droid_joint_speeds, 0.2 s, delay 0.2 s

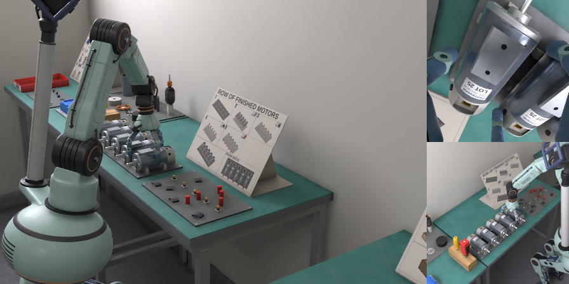R joints -36 12 117 -17 46 -42, 322 216 864, 1 -11 -99, 1 99 -10, 124, tips 0 -62 147, 64 34 145, -65 37 145. Torso joints 165. Base. Camera -651 -1665 1722, 52 78 -36, 83 -55 0

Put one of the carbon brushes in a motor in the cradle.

[-0.03, -0.18, -0.13, 0.05, 0.31, -0.06, 0.22, 0.000, 0.000, 0.000, -0.041, -0.017, 0.009, 0.039, -0.012, 0.011, 0.000, 0.000, 0.000, 0.00]
